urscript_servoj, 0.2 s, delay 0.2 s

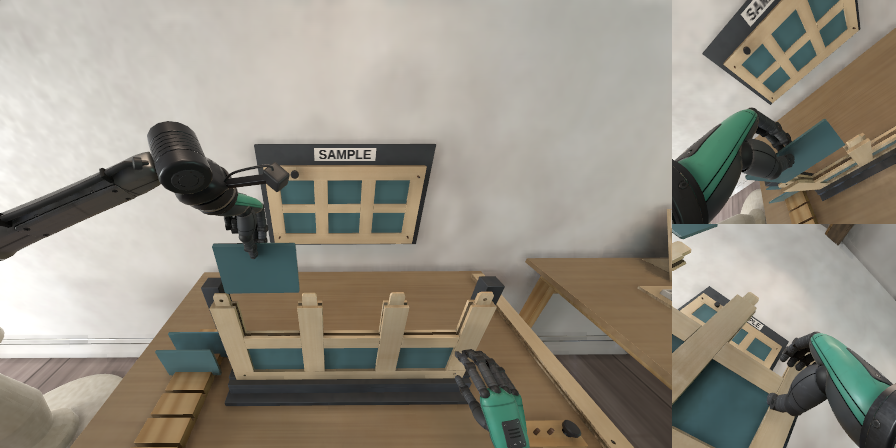R joints -34 26 -3 99 20 49 -1, 378 -277 973, 96 12 -26, 25 7 97, 51, tips 15 13 125, 21 80 125, 4 80 125, -13 80 122, -27 82 109. L joints 84 55 -64 121 65 -92 58, 456 157 1241, 0 0 -100, -100 3 0, 2, tips 15 -37 124, 24 -55 125, 6 -54 125, -10 -42 56, -22 -42 51. Torso joints 405. Base. Head 0 28. Camera 96 0 1492, 88 0 -48, 0 -100 0
servoj([-0.5933, 0.4580, -0.0486, 1.7353, 0.3572, 0.8574, -0.0125]) # right
rq_move(118) # right
set_thumb([0.015, 0.013, 0.125]) # right
set_index([0.021, 0.080, 0.125]) # right
set_middle([0.004, 0.080, 0.125]) # right
set_ring([-0.013, 0.080, 0.122]) # right
set_little([-0.027, 0.082, 0.109]) # right
servoj([1.4735, 0.9604, -1.1191, 2.1111, 1.1356, -1.5986, 1.0162]) # left
rq_move(249) # left
set_thumb([0.015, -0.037, 0.124]) # left
set_index([0.024, -0.055, 0.125]) # left
set_middle([0.006, -0.054, 0.125]) # left
set_ring([-0.010, -0.042, 0.056]) # left
set_little([-0.022, -0.042, 0.051]) # left
set_torso([0.405])
set_base([0.000, 0.000, 0.0000])
set_head([0.0004, 0.4881])

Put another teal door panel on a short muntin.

servoj([-0.5923, 0.4577, -0.0492, 1.7338, 0.3569, 0.8578, -0.0121]) # right
set_thumb([0.015, 0.013, 0.124]) # right
servoj([1.4051, 0.9999, -1.1472, 2.1663, 1.0533, -1.5220, 1.0348]) # left
rq_move(255) # left
set_thumb([0.015, -0.046, 0.121]) # left
set_index([0.023, -0.051, 0.124]) # left
set_middle([0.006, -0.049, 0.124]) # left
set_ring([-0.010, -0.043, 0.056]) # left
set_little([-0.021, -0.042, 0.051]) # left
set_base([0.000, 0.000, -0.0002])
